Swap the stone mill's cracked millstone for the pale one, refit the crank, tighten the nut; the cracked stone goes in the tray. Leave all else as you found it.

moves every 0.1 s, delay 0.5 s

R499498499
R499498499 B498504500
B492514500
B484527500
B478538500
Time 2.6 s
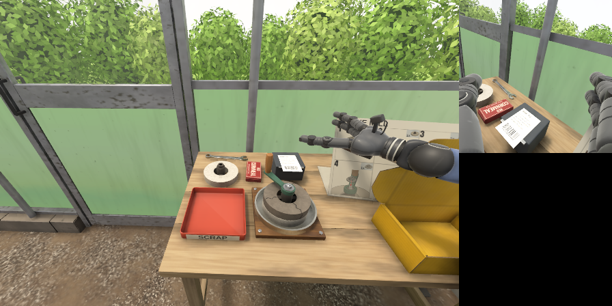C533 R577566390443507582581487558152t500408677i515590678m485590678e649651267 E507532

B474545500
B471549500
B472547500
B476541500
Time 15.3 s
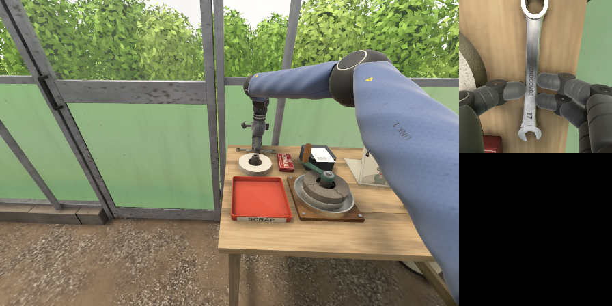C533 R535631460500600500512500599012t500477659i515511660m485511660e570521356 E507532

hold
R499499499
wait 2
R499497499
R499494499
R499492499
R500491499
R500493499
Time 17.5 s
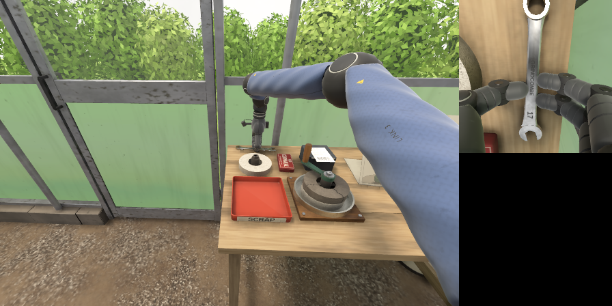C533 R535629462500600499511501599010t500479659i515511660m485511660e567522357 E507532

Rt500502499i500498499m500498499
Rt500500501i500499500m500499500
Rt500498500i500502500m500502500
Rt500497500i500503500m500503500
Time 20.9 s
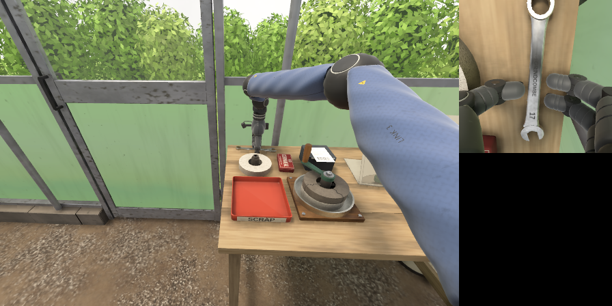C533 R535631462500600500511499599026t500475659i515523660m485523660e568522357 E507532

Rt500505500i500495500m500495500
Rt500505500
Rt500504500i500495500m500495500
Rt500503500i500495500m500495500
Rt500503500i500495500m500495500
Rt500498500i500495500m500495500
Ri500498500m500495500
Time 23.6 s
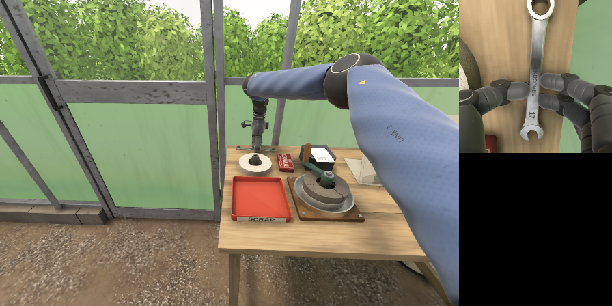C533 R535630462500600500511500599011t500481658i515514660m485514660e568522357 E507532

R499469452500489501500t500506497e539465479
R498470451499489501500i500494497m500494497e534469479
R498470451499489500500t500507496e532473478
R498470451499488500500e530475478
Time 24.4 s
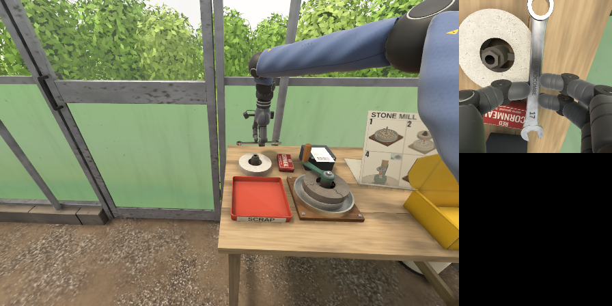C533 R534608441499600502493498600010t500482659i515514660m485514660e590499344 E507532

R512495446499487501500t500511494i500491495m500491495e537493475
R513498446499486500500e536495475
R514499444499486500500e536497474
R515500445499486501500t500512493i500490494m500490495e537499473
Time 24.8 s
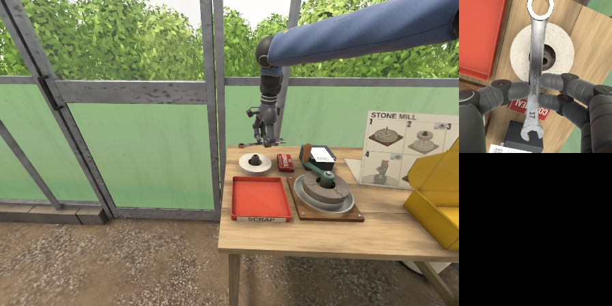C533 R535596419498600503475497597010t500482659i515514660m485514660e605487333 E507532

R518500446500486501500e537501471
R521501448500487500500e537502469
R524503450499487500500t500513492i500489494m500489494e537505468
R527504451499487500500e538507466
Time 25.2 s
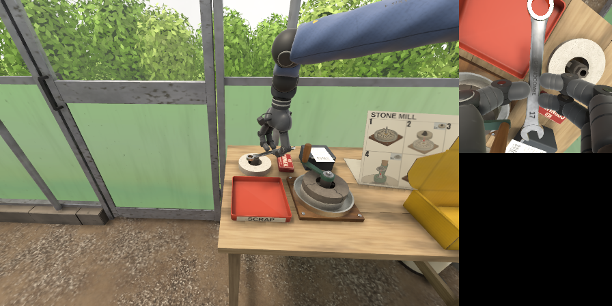C533 R539594396497600504456495590010t500482659i515514660m485514660e621482321 E507532

R528504452499487500500e539509464
R527503453500487500500e537511464
R524503458500488500500e533511465
R521502464500490500500e528511469
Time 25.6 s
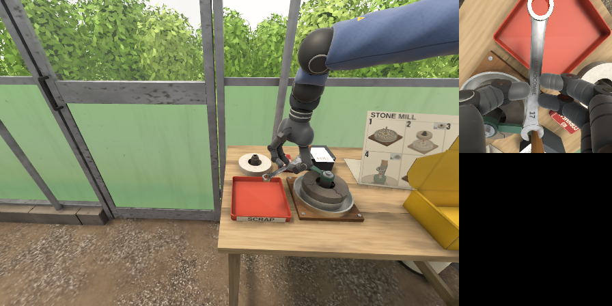C533 R547594373496600505439493579010t500482659i515514660m485514661e637481307 E507532

R515502473499493500500e521510477
R510501482499495500500
R505500491
hold
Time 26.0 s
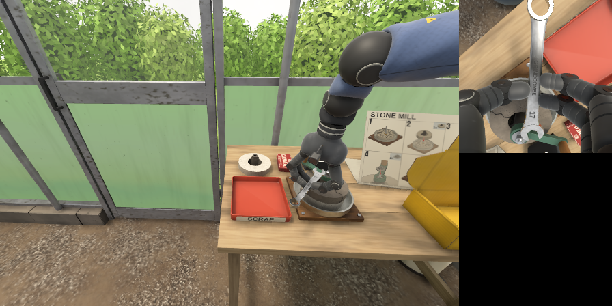C533 R559596352494600505425492565010t500482659i515514660m485514661e653484291 E507532

hold
hold
hold
hold
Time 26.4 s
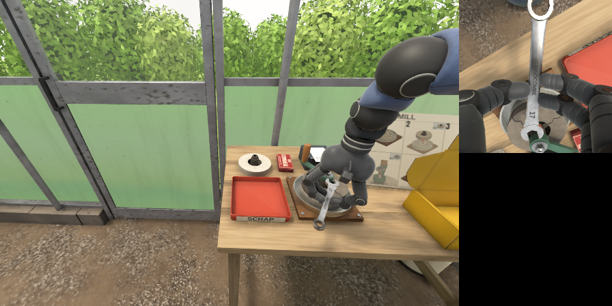C533 R566598341493600505417491556010t500482659i515514660m485514661e662488280 E507532

R498499507500501499500
R497501515499502499500
R496502521499504499500
R497502521500505499500e491499513
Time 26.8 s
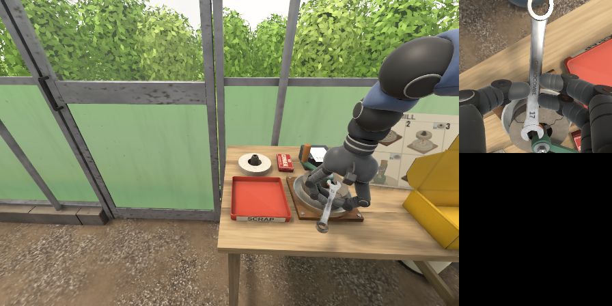C533 R567598340493600504417492555010t500482659i515514660m485514661e663488280 E507532

R500502516501504499500
R502502511501503499500
R502501507
R500499505500501500500
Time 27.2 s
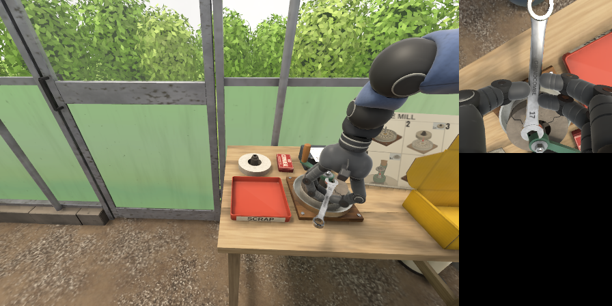C533 R567598343494600504418493557010t500482659i515514660m485514661e661488283 E507532

R498498503
R499498502
R506498499501494500500
R512498495501488500500
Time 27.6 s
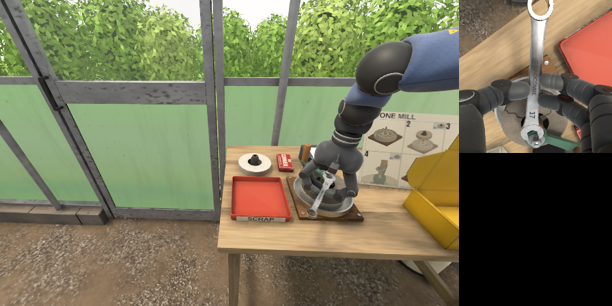C533 R567600351495600504422494562010t500482659i515514660m485514661e658487288 E507532

R514498493500486500500
R513498494500485500500e509503488
R511498496500486499500
R510498498500488499500
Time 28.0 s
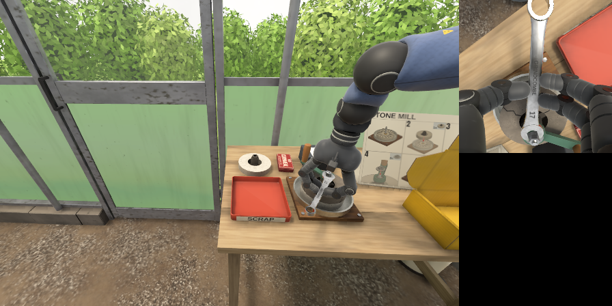C533 R568600353495600504421494561010t500482659i515514660m485514661e657488288 E507532

R506499501500491500500
R503499504500495500500
R500499506
R498499507
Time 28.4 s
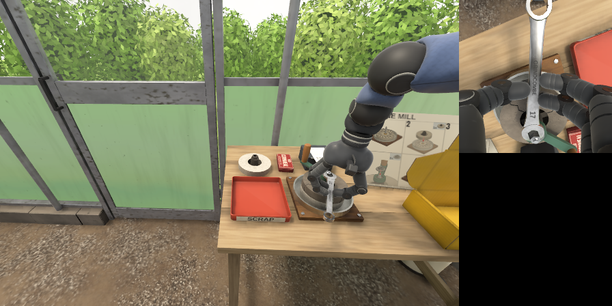C533 R574600351494600503410494542010t500482659i515514660m485514661e661490283 E507532

R500499503500498499500
R503499500500495500500
R504498498500493500500
R504498498500493500500
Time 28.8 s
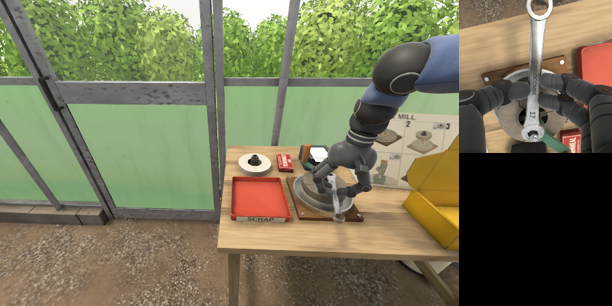C533 R576601352494600502405494532010t500482659i515514660m485514661e663490282 E507532

R504498498500493500500e503501495
R505498498500493500500t500513492i500487493e503500494
hold
hold
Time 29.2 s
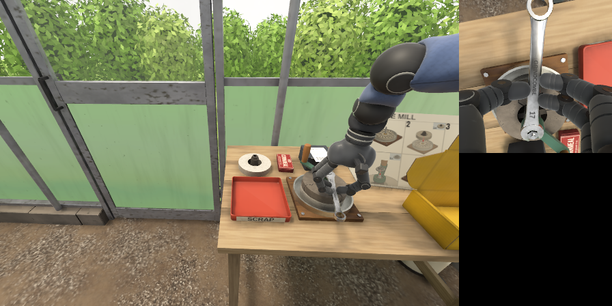C533 R577601353494600502404494527010t500482659i515514660m485514661e663491283 E507532

hold
R504498499501495499500
R507498498501491499500
R510498499500487500500
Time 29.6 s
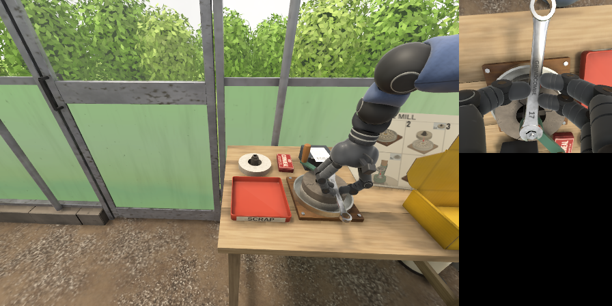C533 R579601353494600501402494518010t500482660i515515661m485514661e664491281 E507532

R512498499500484500500
R514498500500483500500
R514498501500481499500e504501493
R514498502500480499500e503500494
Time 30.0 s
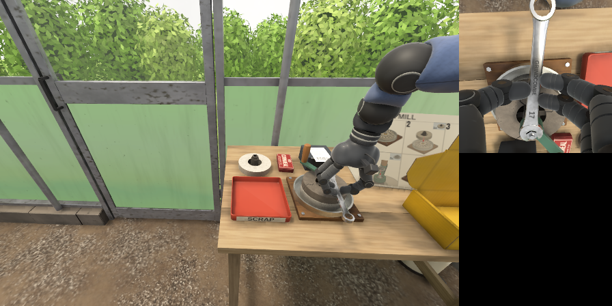C533 R580601353494600501401494514010t500482660i515515661m485514661e664491280 E507532

R515498503500479500500e503501495
R515498505500479500500e503501496
R514498506500480499500e501500499
R512498506500482499500e501500499
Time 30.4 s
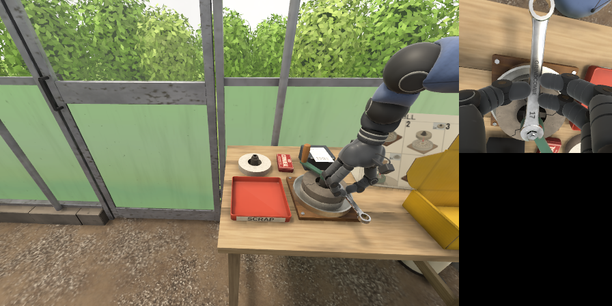C533 R585601353493600499401493491010t500482660i515515661m485514661e666492278 E507532

R509498505500485500500e500500499
R505498503500491500500
hold
hold
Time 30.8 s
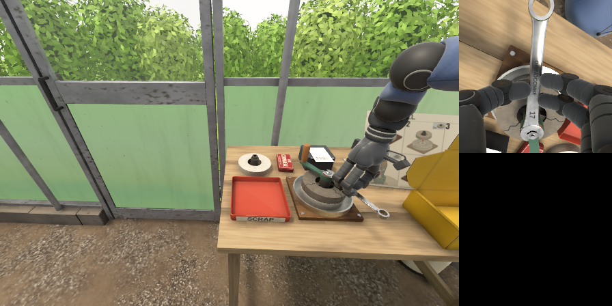C533 R592601355494600497408493460010t500482660i515514661m485514661e667492276 E507532

hold
hold
hold
R498498500
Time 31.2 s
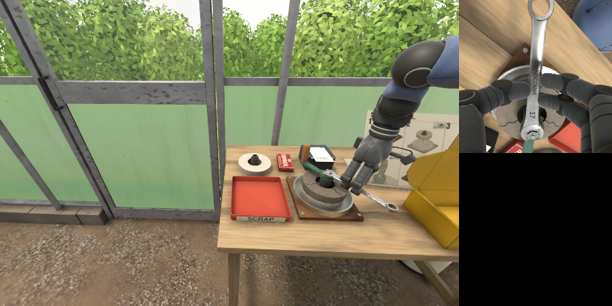C533 R596600356494600496417493444010t500482660i515514661m485514661e666491275 E507532

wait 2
R497498499501502500500
R496498498500504500500
R496498497500504500500
R497499498500503500500
R499498497
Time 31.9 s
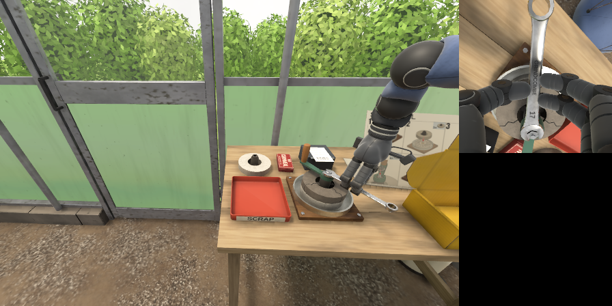C533 R596600357495600496417494444010t500482660i515514661m485514661e666491276 E507532

R501498496
R504498494
R506498493
R508498490
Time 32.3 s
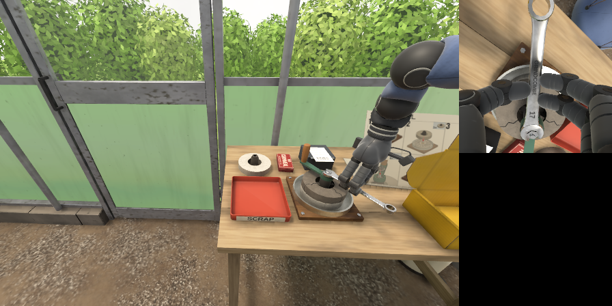C533 R595600356495600497415494448010t500482660i515514661m485514661e666491276 E507532

R509499489
R510499488
R509498489
R505497493
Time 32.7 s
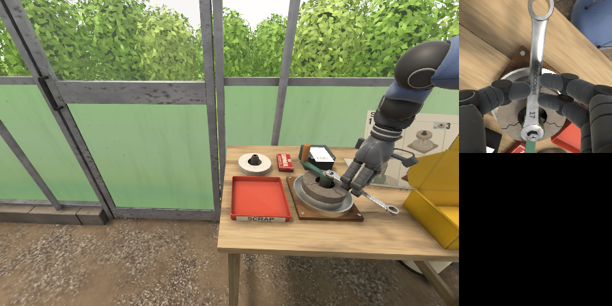C533 R596600354494600497414494449010t500482660i515514661m485514661e667492274 E507532

hold
hold
hold
R502493507500503499500e497496503
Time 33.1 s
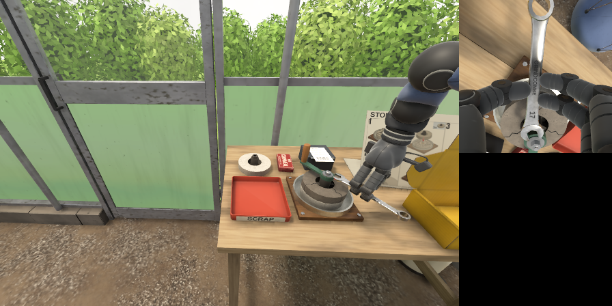C533 R600601350494600497414494449010t500482660i515514661m485514661e671494269 E507532

R506486516500506499500e494492505
R509477527500509499500e491489509
R512472535500511499500e487488514
R513469540500512499500e484486517
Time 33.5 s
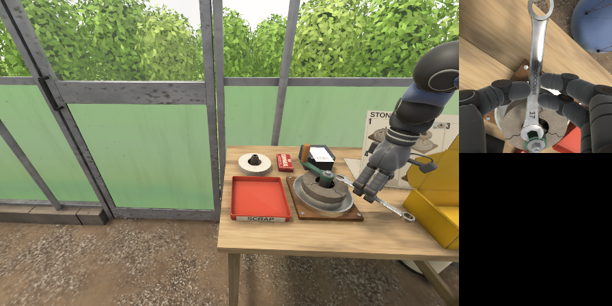C533 R602600349494600497414494449010t500482660i515514661m485514661e672495267 E507532

R512468541500513499500e481485520
R507470543500516499500e473477523
R501475546500519498500e466474528
R490482548500523497500e465482536
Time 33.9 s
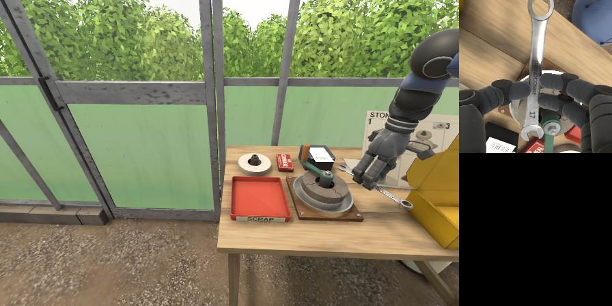C533 R605594358495600497409494458010t500482660i515514661m485514661e669492270 E507532

R480490549500525498500e467494542
R473496548500526498500e468501543
R471498546501526498500e468505543
R470498545501526498500e467507542
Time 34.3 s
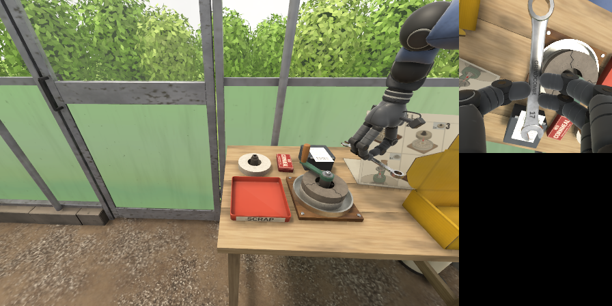C533 R610582377495600497402494479010t500482660i515514661m485514661e660483278 E507532

R470499545501526498500e461502540
R470499545501526498500e455499538
R469498546501526499500e456505539
R470498546501526499500e457514540
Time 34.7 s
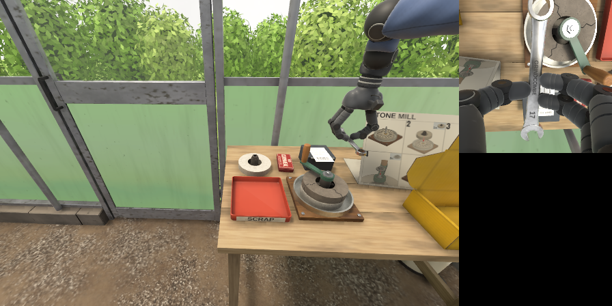C533 R602578398496600497401497517010t500482660i515514661m485514661e644478295 E507532

R471499545501526498500e452512538
R471499545501527498500e446511536
R469498546501527498500e443518537
R469500545501526499500e442527538
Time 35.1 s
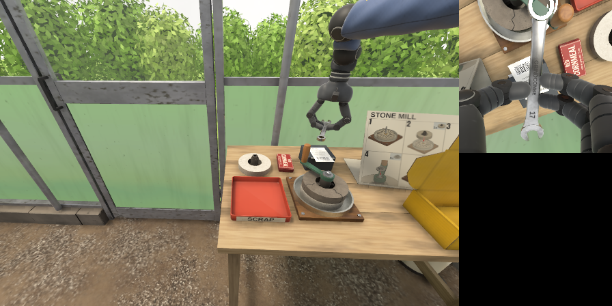C533 R590578418498600497416499554010t500482660i515514661m485514661e627478312 E507532

R469504544501525499500e438533538
R467514536501523498500e441530530
R464524527502520498500e452526523
R464533516502516499500e473527518
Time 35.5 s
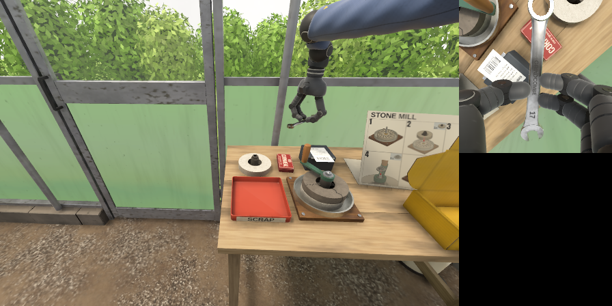C533 R578578439498600498443501582010t500482660i515514661m485514661e605481329 E507532

R467539507501512499500e488528514
R468544503501510499500
R467544503501509500500
R467542503501509500500i500487492m500489495
